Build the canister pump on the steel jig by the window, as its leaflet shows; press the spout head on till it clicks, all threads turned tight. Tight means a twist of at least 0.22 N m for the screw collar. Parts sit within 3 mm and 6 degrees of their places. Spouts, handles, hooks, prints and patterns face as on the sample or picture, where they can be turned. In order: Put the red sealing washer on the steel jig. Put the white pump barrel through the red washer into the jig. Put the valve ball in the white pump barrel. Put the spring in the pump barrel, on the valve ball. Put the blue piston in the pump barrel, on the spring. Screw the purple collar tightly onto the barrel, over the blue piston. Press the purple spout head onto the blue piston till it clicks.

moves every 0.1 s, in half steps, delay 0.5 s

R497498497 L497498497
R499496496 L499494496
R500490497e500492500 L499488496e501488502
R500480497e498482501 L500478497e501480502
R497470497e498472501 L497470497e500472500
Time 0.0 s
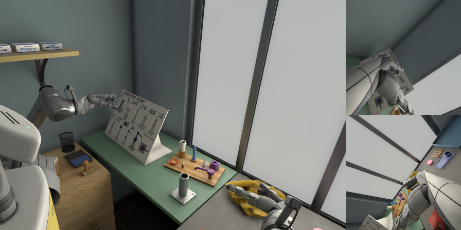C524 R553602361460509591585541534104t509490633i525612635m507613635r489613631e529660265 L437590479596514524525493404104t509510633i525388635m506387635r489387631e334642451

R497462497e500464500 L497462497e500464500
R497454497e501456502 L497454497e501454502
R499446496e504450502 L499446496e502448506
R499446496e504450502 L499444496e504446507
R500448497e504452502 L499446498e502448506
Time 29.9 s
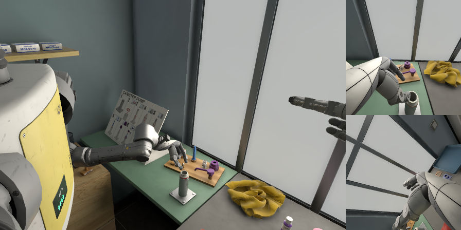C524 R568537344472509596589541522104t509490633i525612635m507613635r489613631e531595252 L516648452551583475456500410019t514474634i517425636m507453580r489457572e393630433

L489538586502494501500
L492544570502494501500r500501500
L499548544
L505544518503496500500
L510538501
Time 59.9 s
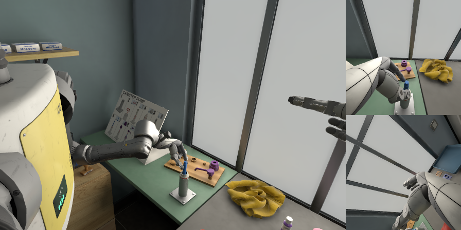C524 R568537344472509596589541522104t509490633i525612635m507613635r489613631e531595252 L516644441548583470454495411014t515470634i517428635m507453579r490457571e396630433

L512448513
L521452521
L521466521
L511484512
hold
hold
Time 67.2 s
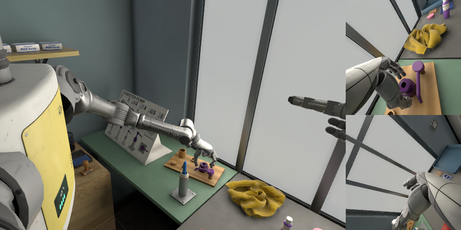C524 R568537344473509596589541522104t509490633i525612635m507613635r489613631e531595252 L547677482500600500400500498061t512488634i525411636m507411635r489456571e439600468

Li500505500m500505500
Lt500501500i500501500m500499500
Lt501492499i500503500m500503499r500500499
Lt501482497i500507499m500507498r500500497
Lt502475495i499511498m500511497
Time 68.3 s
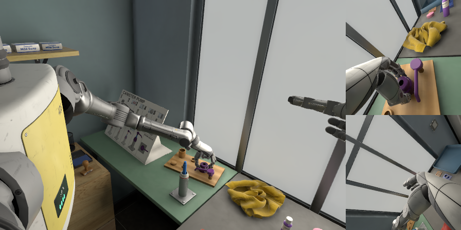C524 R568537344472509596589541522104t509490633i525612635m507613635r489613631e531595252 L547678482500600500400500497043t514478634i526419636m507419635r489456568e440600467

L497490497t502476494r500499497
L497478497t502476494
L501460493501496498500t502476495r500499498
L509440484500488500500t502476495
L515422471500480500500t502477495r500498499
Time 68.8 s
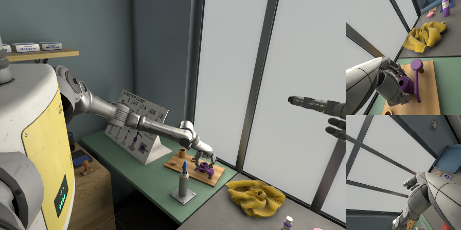C524 R568537344472509596589541522104t509490633i525612635m507613635r489613631e531595252 L548678482500600500400500497043t514479634i526420635m507420635r489456563e440600467

L517412459500470500500t502476495
L506410447500464500500t502476494
L486414440500462500500t502476494
L469418436500462500500t502476494
L459420435500462500500t502476494
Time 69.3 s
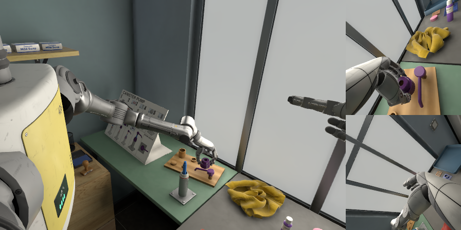C524 R568537344472509596589541522104t509490633i525612635m507613635r489613631e531595252 L549666479500600500401500489043t514479634i525420635m506420635r489454561e438599469

L454422434499462502500t502476494
L453424432500464503500t502476494
L447430436500464503500t502477494
L436444439500462503500t502477494e512514489
L424462444499464504500t502477494
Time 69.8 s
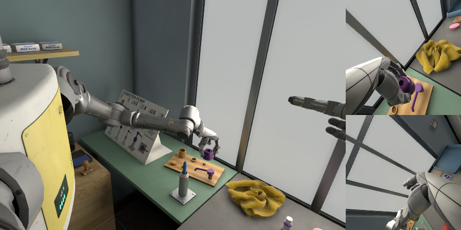C524 R568537344472509596589541522104t509490633i525612635m507613635r489613631e531595252 L545644464501600500410501456043t514479634i525420635m506420635r489453560e434602467

L420478452499468504500t501476495
L432496459500476503500t501477495
L452514466500486503500t501477495
L471522472t501476494
L482524479t501476494
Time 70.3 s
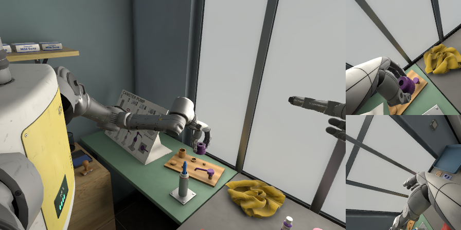C524 R569538344472509596589541522104t509490633i525612635m507613635r489613631e531595252 L530628449502600500430501429043t514479634i525420635m506420635r489453560e434606464

L488520484t501476494
L492512491499500502500t501476494
L495506493t501476494
Lt501476494
L497500497t501476494
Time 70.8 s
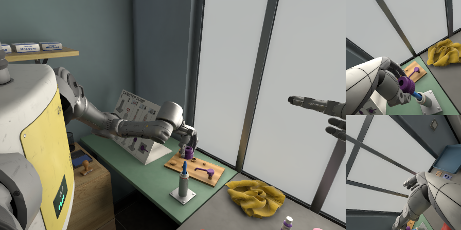C524 R568537344472509596589541522104t509490633i525612635m507613635r489613631e531595252 L519630441501600500439501421043t514479634i525420635m506420635r489453560e430612460

Lt501476494
Lt501476494
Lt501476494
Lt501476494
Lt501476494
Lt501476494
Lt501476494
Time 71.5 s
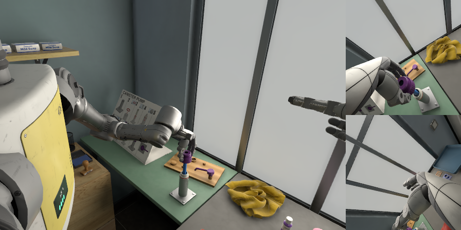C524 R568537344472509596589541522104t509490633i525612635m507613635r489613631e531595252 L518632440500600500439500421043t514479634i525420635m506420635r489453560e429613459

Lt501476494
Lt501476494
L497500500t501476494
L497506500t501476494
L496512499t501476494
L497524497t501476494e493502499
L497534497t501476494e490504496
L497534500t501476494e488506495
L496532499t501476494
L496526499t501476494
L498522499t501476494
L498520499t501476494
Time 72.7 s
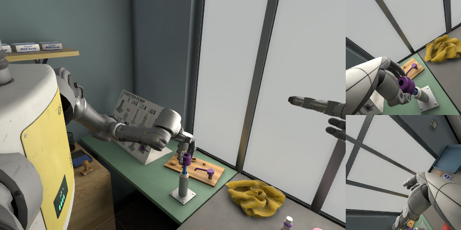C524 R568537344472509596589541522104t509490633i525612635m507613635r489613631e531595252 L518638440500600500439500421043t514479634i525420635m506420635r489453560e427614459

L498522499t500476494
L498526499t500476494
L498530499t500476494i499513497m500511497
L497528500t500476494
L497522500t500476494
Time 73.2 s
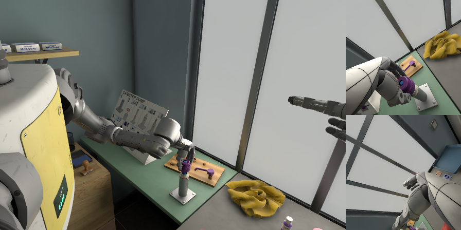C524 R568537344472509596589541522104t509490633i525612635m507613635r489613631e531595252 L518645440500600500439500421043t514479634i525420635m506420635r489453560e424615457

L498518499t500476494
L497516497t500476494
L497510497t500476494e502498501
L498506499t500477494
Lt500477495m500512497
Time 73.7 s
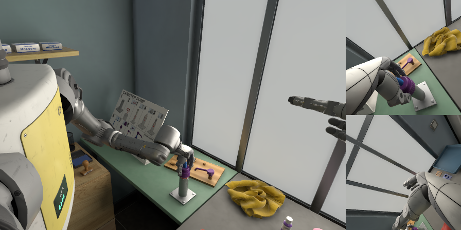C524 R568537344472509596589541522104t509490633i525612635m507613635r489613631e531595252 L518652440500600500439500421043t514479634i526420635m507420635r489453560e422617456

Lt500477495
Lt500477495
Lt500477495
L497502497500504500500t500477495i498512498m500511498
L497502497500520500500t500479495m500510498
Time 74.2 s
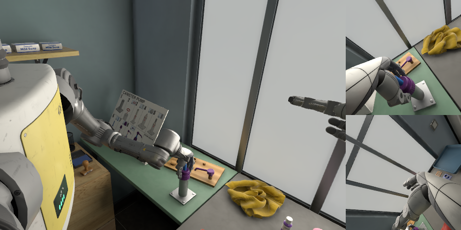C524 R568537344472509596589541522104t509490633i525612635m507613635r489613631e531595252 L518655440500600500439500421042t514479634i526420635m507420635r489453560e421617455

L496502499500542500500t500480496i498511498
L497504500500570500500t500481496i499511498m500510498
L497504500500592500500t500481496m500509498e458404575
L497504500500602500500t500481496i499510498
L497504500497604500500t500481496
L497504497497606500500t500481496
L497504497497602500500t500482496
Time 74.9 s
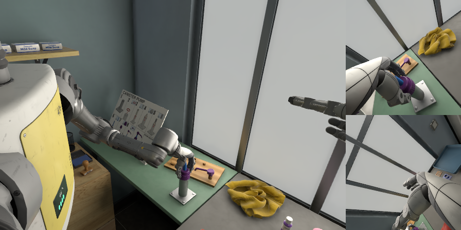C524 R568537344472509596589541522104t509490633i525612635m507613635r489613631e531595252 L518655440500600500424500435043t514479634i525420635m507420635r489453560e416610462

L497502500497590500500t500481496m500508498
L497502500497578500500t500481497i499509499
L496502502499574502500t500481497
L497502503500572503500t500481497
L499502502500574503500t500482496
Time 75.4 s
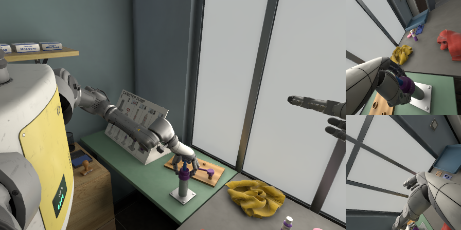C524 R568537344473509596589541521104t509490633i525612635m507613635r489613631e531595252 L518655440500600501402500522043t514479634i525420635m507420635r489453560e417578480

L497502500499580502500t500482496
L498502499499592502500t500483496
L498502499499600502500t500483497
L498502499499604502500t500483497
L498502499502604501500t500483497
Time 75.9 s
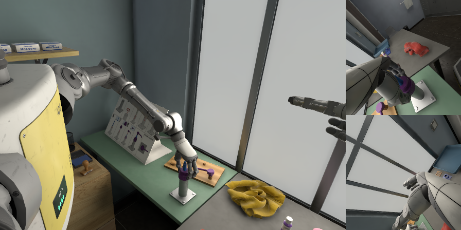C524 R568537344473509596589541521104t509490633i525612635m507613635r489613631e531595252 L518655440500600501440499580043t514479634i525419635m507420635r489453560e434559484

L498502499502604501500t500483497e591524463
L498502499502604501500t500483497
L498502499502604501500t500483497
L498502499504596501500t500490498i500506499m500505499
L498502499504576501500t500499500i500501500m500501500e551504472
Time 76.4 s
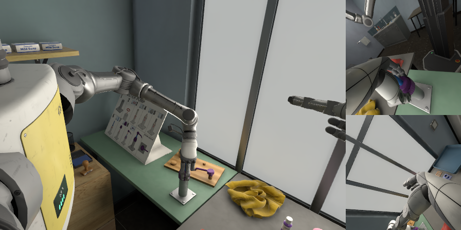C524 R568537344473509596589541521104t509490633i525612635m507613635r489613631e531595252 L518655440501600499521501598043t514479634i525419635m507419635r489453560e451568478

L498502499502550501500t500501500i500499500m500499500
L498502499502524501500
Li500499500m500499500
Lt500501500i500499500m500499500
Lt500503500i500497500m500497500
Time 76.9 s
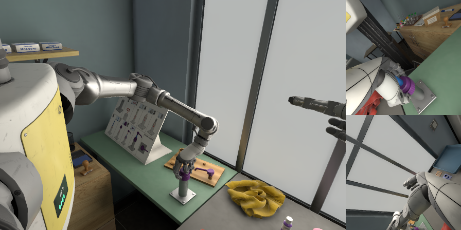C524 R568537344472509596589541522104t509490633i525612635m507613635r489613631e531595252 L518656440501600500592500540044t514479634i526419635m507419635r489453560e467570471

L498498499500490500500m500497500
L498498499500470500500
L497498500500444500500r500502505
L497498500498416499500
L496498502498396499500i500501500m500501500r500501506e441492531
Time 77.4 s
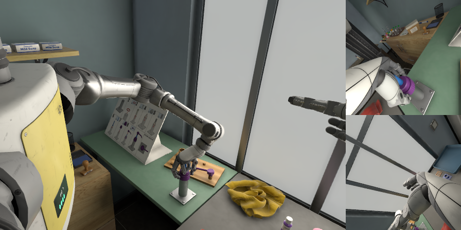C524 R568537344472509596589541522104t509490633i525612635m507613635r489613631e531595252 L518656440500600500595500531047t513481634i526417635m507417635r489453560e469571470

L496496502498390499500r500501506
L497496500500390497500r500501505
L497496500500390497500r500501504e417478531
L496496499498390499500r500501502
L496498499498390499500
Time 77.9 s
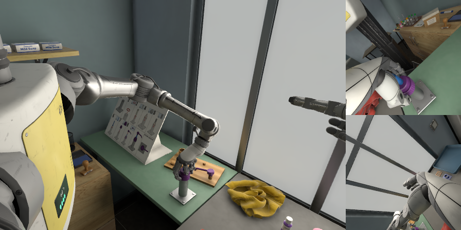C524 R569537344472509596589541522104t509490633i525612635m507613635r489613631e531595252 L518656440500600500570500572052t513483634i526415635m507415635r489455565e460570474

L497498500500396497500
L498496499500410497500
L497496495498422496500e444512504
L497498492498426496500e423564494
L495498493500424497500e415600482
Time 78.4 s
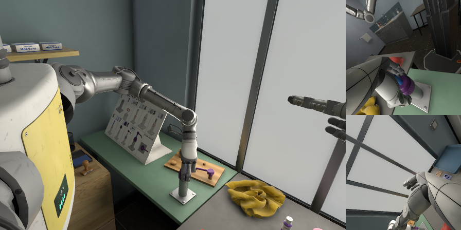C524 R568537344472509596589541522104t509490633i525612635m507613635r489613631e531595252 L518656441499600501477499597051t513483634i526416635m507416635r489456571e439563482

L495498496500418497500
L498498496503408497500
L500498497503398497500
L500496497503390497500
L500496497504390498500
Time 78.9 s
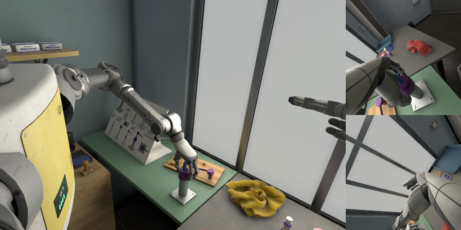C524 R569537344472509596589541522104t509490633i525612635m507613635r489613631e531595252 L518656440498600500416499554051t513483634i526416635m507416635r489457571e421571482

L500496497503390500500
L500498497503390500500t500499500i500501500m500501500e567608408
L498498496503404500500t501496500i500504500m500504500
L498496493504426501500t501495500i500505500m500505500
L498496496503456503500i500505500m500505500
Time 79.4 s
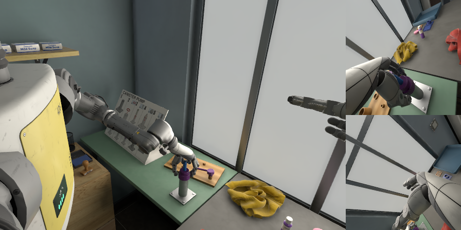C524 R568537344472509596589541522104t509490633i525612635m507613635r489613631e531595252 L518656440500600499405499468051t513483634i526416635m507416635r489457571e412605466

Lt500499500i500501500m500501500
Lt500493499i499504499m500504499r500500499
L497498497t501486498i499507499m499507498r500500497
L497498497500514500500t501483497i499509498m499509497
L498498499500536500500t501484497r500500497e477472538
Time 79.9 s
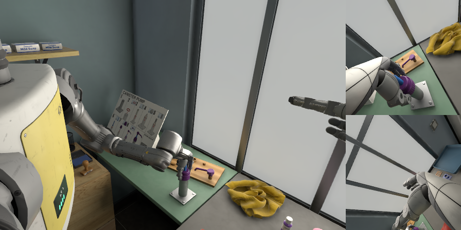C524 R569537344472509596589541522104t509490633i525612635m507613635r489613631e531595252 L518656440501600499458500409046t514480634i526418636m507418636r489457571e426624447

L498498499500564500500t501484497i499511498m500510497r500500497
L497498500500590500500t501484497r500500497
L497498500498602499500t501483497m500509498r500500497e441400589
L498498499498606499500t501483497r500499497
L498498499498606499500t501483497i499510499r500499497
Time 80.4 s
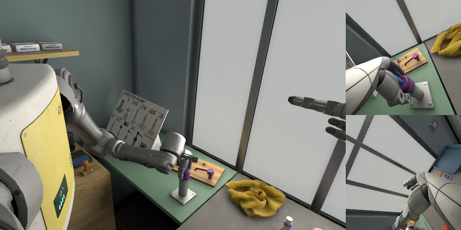C524 R568537344472509596589541522104t509490633i525612635m507613635r489613631e531595252 L518656440500600500455500411043t514478634i526419635m506419635r489457569e424622450

L497498497498608499500t500483497r500499497
L497498497497604500500t500483497
L497498497497600500500t500483497r500499498
L498498499496592499500t500483497
L499498502497580500500t500483497r500498499
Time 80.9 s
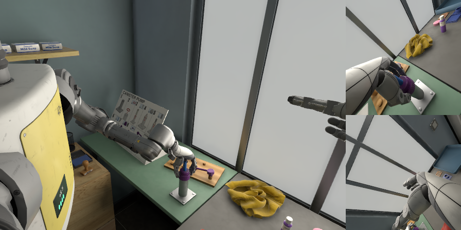C524 R568537344473509596589541522104t509490633i525612635m507613635r489613631e531595252 L518656440499600501403499474043t514479634i525420635m506420635r489456564e412597471

L497498503500572500500t500482496
L497498500502578501500t500483497
L498498499499590502500t500484497i499510498
L498498499497598503500t499484497i499511498
L498498499499604502500t499484497
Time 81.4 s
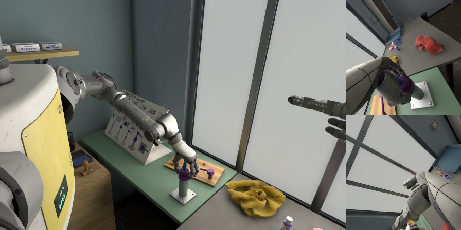C524 R568537344473509596589541521104t509490633i525612635m507613635r489613631e531595252 L518656440500600500420500560043t514479634i525420636m506420635r489455561e427564484

L498498496502606501500t499484497
L498498496502608501500t499484497m501510497e594528465
L497498497502598504500t499491499i499506499m500505499
L498498499503576503500t500499500i499500500m499500500
L498498499503550503500t500499500i500499500m499499500
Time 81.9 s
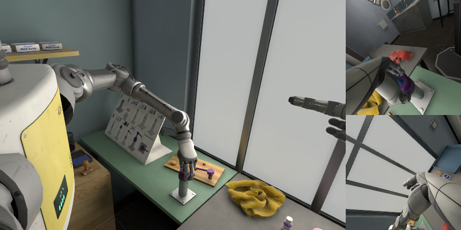C524 R568537344473509596589541521104t509490633i525612635m507613635r489613631e531595252 L518656440501600500485500599043t514478634i526419636m506419635r489453560e443566481

L497496500502524501500t500500499i500499500m500499500
L498498499502508501500i500499500m500499500
L498498499t500501500i500499500m500498500
Lt500503500i500496500m500496500
L497498497500490500500i500497500m500497500
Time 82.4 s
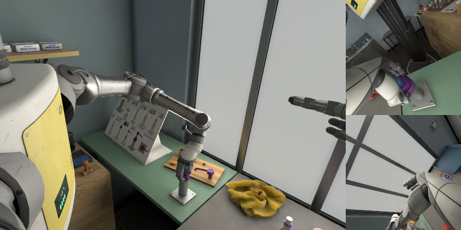C524 R569537344472509596589541522104t509490633i525612635m507613635r489613631e531595252 L518656440501600499564500577045t514480634i525418636m506418636r489453560e460571474

L497498497500470500500i500498500m501499500r500501503
L497498500500444500500i500501500r500502506e468492515
L497498500500418500500r500503507
L496498502500400500500r500502507
L494498500500394500500r500501505e423478528
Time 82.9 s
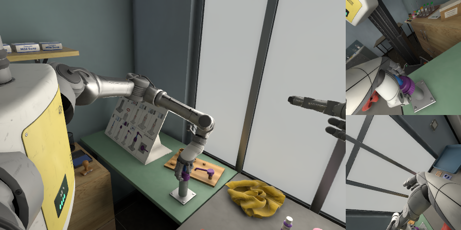C524 R568537344473509596589541522104t509490633i525612635m507613635r489613631e531595252 L518656440500600500567500575051t513482634i526415636m506415636r489453560e460571474

L497496500500396497500
L498498499500398497500
L498498499500404497500r500500501
L497498497500414497500
L498498493498424496500e436532500
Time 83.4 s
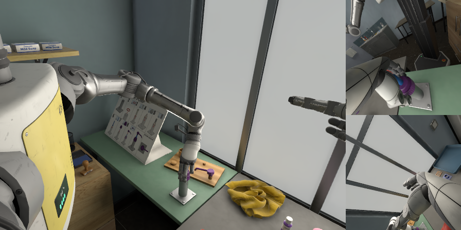C524 R568537344472509596589541522104t509490633i525612635m507613635r489613631e531595252 L518657440499600501507499600052t513483634i525415636m507415636r489456569e445567480

L497498492498426496500e418586487
L495498493500418497500e413618472
L497498497501408498500
L498498499503400497500
L498498499503394497500
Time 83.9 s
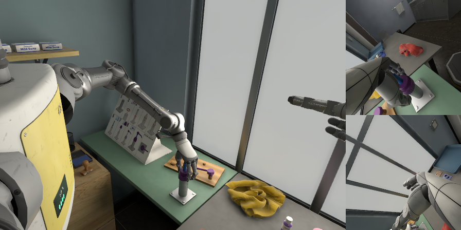C524 R568537344472509596589541522104t509490633i525612635m507613635r489613631e531595252 L518656441499600501429498571052t513483634i526415636m507415636r489457571e428563484

L500498497503392497500
L500498497503392500500
L500498497503392500500e555614410
L500498497503396500500t500498501i500503500m500503500
L498498496504414501500t501495501i500506500m500506500
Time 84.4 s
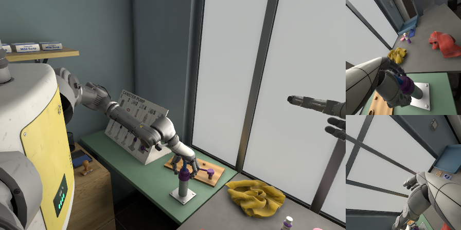C524 R568537344472509596589541522104t509490633i525612635m507613635r489613631e531595252 L517656440499600499400499498052t513483634i526415636m507415636r489457571e411595472

L498498496503438503500t501495500
L498498496502466501500t501495500i500506500m500506500
Lt500495499i500503499m500503499
Lt501489498i499507499m500506498r500500497
L497498497502504501500t501483497i499510498m500509497
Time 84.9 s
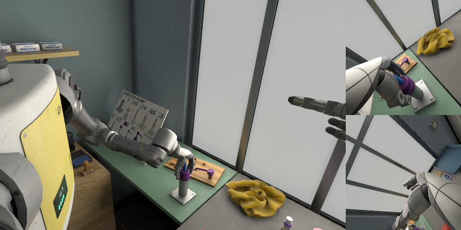C524 R569537344472509596589541522104t509490633i525612635m507613635r489613631e531595252 L518656440501600498443499418050t513482634i525417636m507416636r489457571e422623450

L498498499502522501500t501483496r500500497e490482523
L498498499500544500500t501482496i499511498m500510497r500500497
L498498499500572500500t501482496r500500497e451442569
L498498499500594500500t501482497r500500497
L498498499498604499500t501482497r500500497e445398590
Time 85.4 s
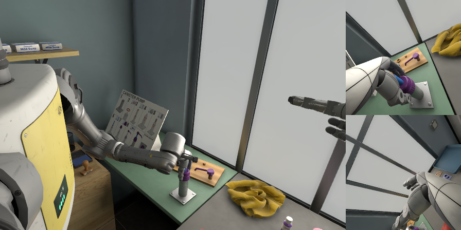C524 R568537344472509596589541522104t509490633i525612635m507613635r489613631e531595252 L518656440500600499461500408044t514479634i526419636m507419636r489456570e426626445

L498498499498606499500t501482497r500499497
L497498497498606499500t501482496r500499497
L497498497497606500500t501482496
L498498496497602500500t501482496r500499498
L497498497496598499500t501482497
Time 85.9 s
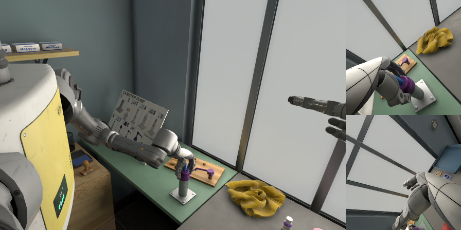C524 R568537344472509596589541522104t509490633i525612635m507613635r489613631e531595252 L518657440499600501417500445043t514479634i526420636m507420635r489456565e414608463

L498498499497588500500t501482497r500499499
L497498500499578502500t501482497m500509498r500499499
L497498500500576500500t501482496
L497498500500584500500t501482497
L497498497499594502500t501483497
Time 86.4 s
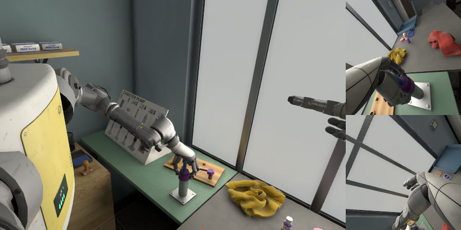C524 R568537344473509596589541521104t509490633i525612635m507613635r489613631e531595252 L518657440500600501410499544043t514479634i526420635m507420635r489455561e419575481

L497498497497602503500t501483497i498512498
L497498497500604503500t501483497
L498498496500606503500t501483497
L497498497502606501500t500486497i499510498m500509497e594522465
L497498497502590501500t500494499i500504499m500504499
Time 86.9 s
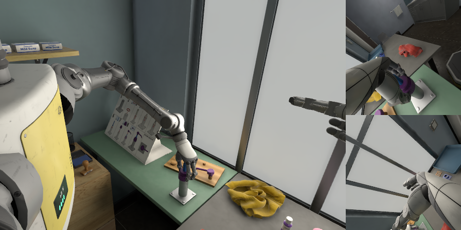C524 R568537344473509596589541521104t509490633i525612635m507613635r489613631e531595252 L518657440501600501457500590043t514478634i526419636m507419636r489454560e437564482

L498496499502566501500t500499500i500499500m500499500
L498496499502538501500t500499500
Lt500500499i500499500m500499500
L497498500t500501500i500499500m500499500
Lt500502500i500498500m500497500
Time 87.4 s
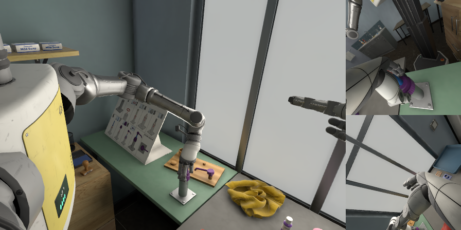C524 R569537344473509596589541521104t509490633i525612635m507613635r489613631e531595252 L518657440501600499548500588043t514479634i526420636m507420636r489454560e457571476

Lt499503500i500497500m500496500
L498498499500482500500
L498498499500460500500i500499500m500499500r500502505
L496498499500432500500m500501500r500503507
L497498497500410500500t500499500r500503507e438486525
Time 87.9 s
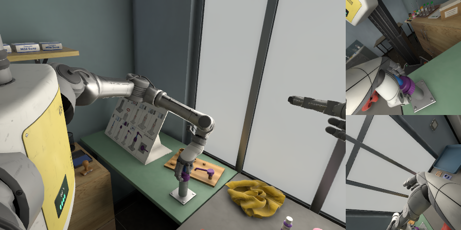C524 R568537344472509596589541522104t509490633i525612635m507613635r489613631e531595252 L518657440500600500567500574048t513481634i526417636m506417636r489454560e461571474

L497498500500398500500i500501500r500501506
L497496500500394497500r500500504
L496498499500396497500
L497498500500400497500r500500502e436464519
L498498499500408497500r500500501
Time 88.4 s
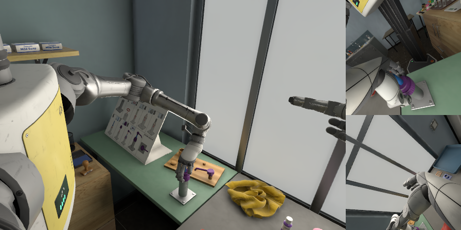C524 R569537344472509596589541522104t509490633i525612635m507613635r489613631e531595252 L518657440500600500536500593053t513484634i526415636m506414636r489456566e451570478

L498498496500416497500m500501499e441510504
L497498492498422496500e422564493
L497498492498418496500e411608478
L497498495500410497500e417628462
L497498497503402497500
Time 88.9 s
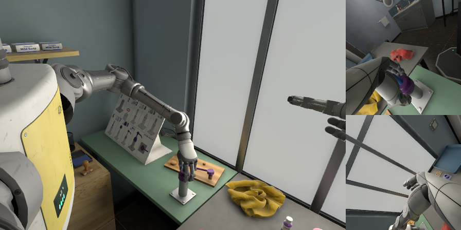C524 R568537344472509596589541522104t509490633i525612635m507613635r489613631e531595252 L518657441499600501448498585052t513483634i526415636m507415636r489457571e433562483

L498498499503396497500
L500498497503392497500
L500498497503392497500
L500498497503392500500
L500498497503392500500i500501500e569606403
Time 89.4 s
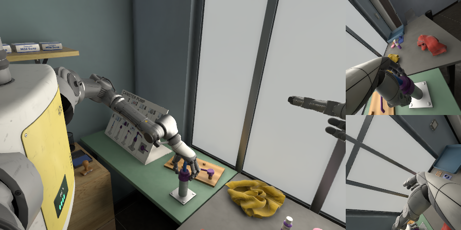C524 R568537344472509596589541522104t509490633i525612635m507613635r489613631e531595252 L517657440499600499401499516051t513483634i526416636m506416635r489457571e413586477

L500496494504406501500t501497500i500504500m500503500
L500498494503428503500t501495500i500506500m500504500
L498498496502454501500i500506499m500504500
Lt499500500i500501500m501500500
Lt500495499i499503499m500502499r500500499
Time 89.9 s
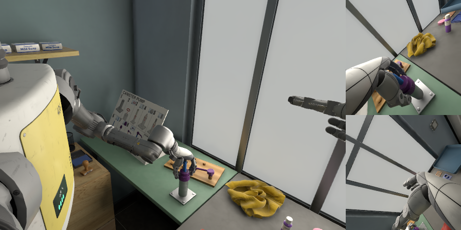C524 R568537344472509596589541522104t509490633i525612635m507613635r489613631e531595252 L518657440500600498425499434051t513483634i526416636m506416635r489457571e417619454

L497498497502500501500t501490498i499505499m500504499r500500497
L497498497502514501500t501487498i499507499m500506499
L498498499500536500500t500489498i499508499m500506499r500500497e477472538
L497498500500564500500t500489499i499509499m500507499r500500497
L497498500500590500500t500489499r500500497
